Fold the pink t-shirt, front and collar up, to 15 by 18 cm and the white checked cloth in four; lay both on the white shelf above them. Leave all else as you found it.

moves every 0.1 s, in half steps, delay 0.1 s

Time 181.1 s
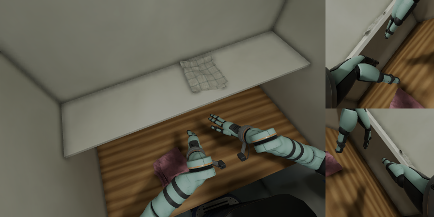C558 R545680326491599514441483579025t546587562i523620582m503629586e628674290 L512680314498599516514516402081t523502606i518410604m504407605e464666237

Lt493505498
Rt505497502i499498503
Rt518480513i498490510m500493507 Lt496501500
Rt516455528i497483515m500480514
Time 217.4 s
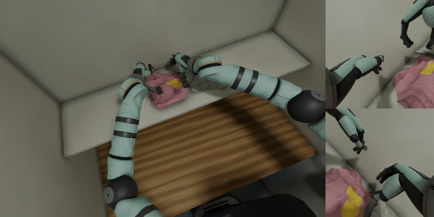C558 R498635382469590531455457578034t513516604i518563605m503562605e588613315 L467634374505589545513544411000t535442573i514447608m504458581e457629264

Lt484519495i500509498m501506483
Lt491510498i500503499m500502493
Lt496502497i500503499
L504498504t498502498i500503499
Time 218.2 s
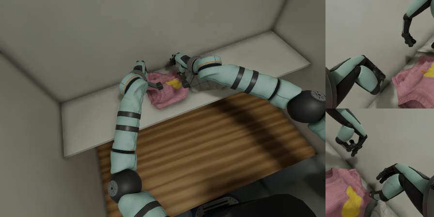C558 R498635382469590531455457578034t513516604i518563605m503562605e588613315 L466636382502592540515539409000t518463568i515461604m505463562e462626271

L506516543487490505500
L506520535490492503500
L507524529494496501500
L508528523498498502500
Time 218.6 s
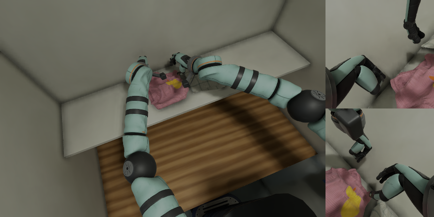C558 R498636383469590531455457578034t513516604i518563605m503562605e588613315 L467642390499594534519533408000t518463568i515461604m505463562e473621280

L508534517
L507530511
L506520505
L506510501
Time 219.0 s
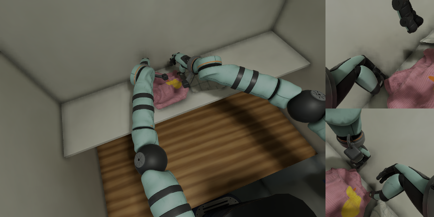C558 R498635382469590531455457578034t513516604i518563605m503562605e588613315 L467649393499594533519533408000t518463568i515461604m505463562e479620283

hold
hold
hold
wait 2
L505496492
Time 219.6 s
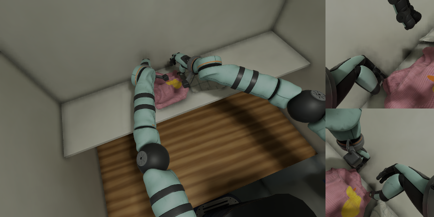C558 R498635382469590531455457578034t513516604i518563605m503562605e588613315 L468649393499594534519533408000t518463568i515461604m505463562e480620284

L505496490
L505496492
hold
hold
L504500496
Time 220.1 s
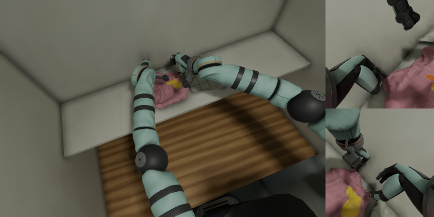C558 R498635382469590531455457578034t513516604i518563605m503562605e588613315 L468649393499594534519533408000t518463568i515461604m505463562e479621283

L504508496
L502516496
L502520496
L504522496
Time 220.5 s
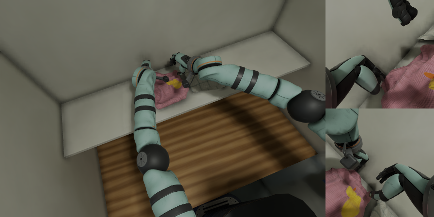C558 R498635382469590531455457578034t513516604i518563605m503562605e588613315 L468652393499594534519533408000t518463568i515461604m505463562e480622284

L503522494
L503514494
L504506496
hold
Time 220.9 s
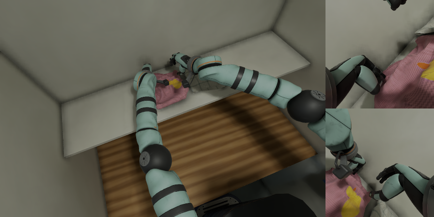C558 R498635382469590531455457578034t513516604i518563605m503562605e588613315 L467657394499594534519533408000t518463568i515461604m505463562e482623284

hold
hold
Li500498501
L505498492
L505498488
